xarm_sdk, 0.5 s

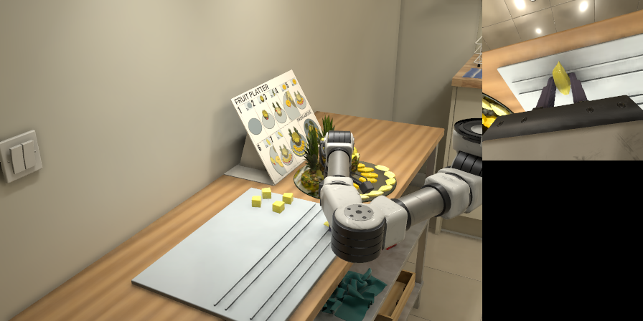R 563 6 24, 0 1 -100, -1 100 1, 28. Base. Camera 128 1129 718, 50 -78 -39, -85 -52 -4
arm.set_servo_cartesian([562.8, 6.0, 24.4, 179.7, 0.1, -179.6])
arm.set_gripper_position(214)
base.move(0.0, 0.0, 0.0)

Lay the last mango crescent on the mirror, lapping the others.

arm.set_servo_cartesian([562.7, 5.6, 58.6, 179.6, 0.1, -179.6])
arm.set_gripper_position(195)
base.move(-0.1, 0.1, 0.0)
